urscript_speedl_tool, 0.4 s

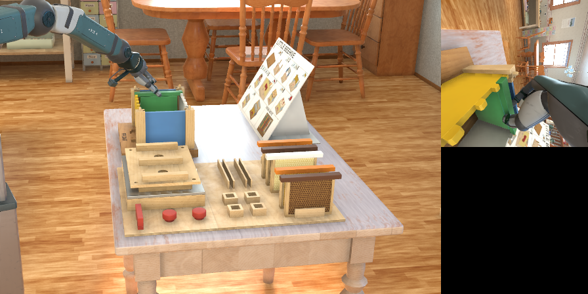R -194 652 2127, 65 75 11, -18 1 98, 12, tips 15 28 124, 16 65 126, 7 45 64. Base. Camera 804, 1 37 93, 100 -2 0

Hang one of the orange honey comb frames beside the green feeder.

speedl(in_tool([-0.062, -0.002, -0.066, 0.00, 0.00, 0.00]), a=5)
rq_move(226)
set_thumb([0.000, 0.000, 0.000])
set_index([0.000, 0.000, 0.000])
set_middle([0.000, -0.006, 0.007])
set_base([0.000, 0.000, 0.000])
